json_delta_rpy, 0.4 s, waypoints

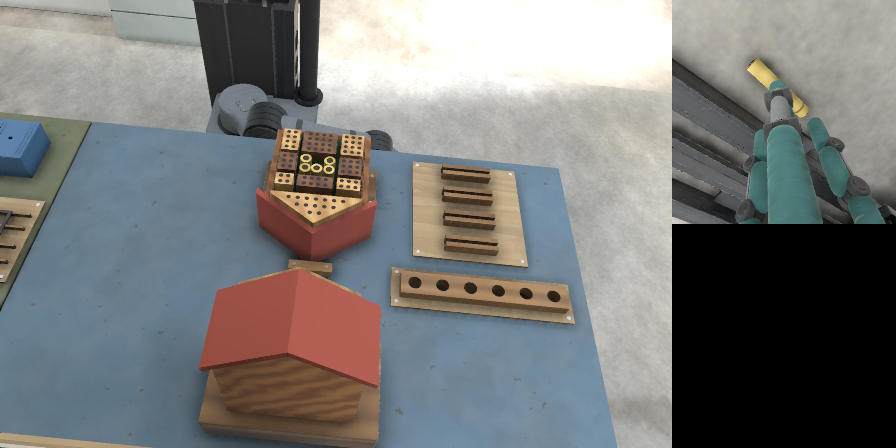R 195 490 124, 1 0 -100, 100 -9 1, 46. Base. Camera 1179 281 1666, -58 0 -81, -8 100 6

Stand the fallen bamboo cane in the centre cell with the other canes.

{"arm": {"position": {"x": -1.1, "y": -1.1, "z": -75.2}, "rotation": {"roll": -0.3, "pitch": 0.6, "yaw": 0.5}}}
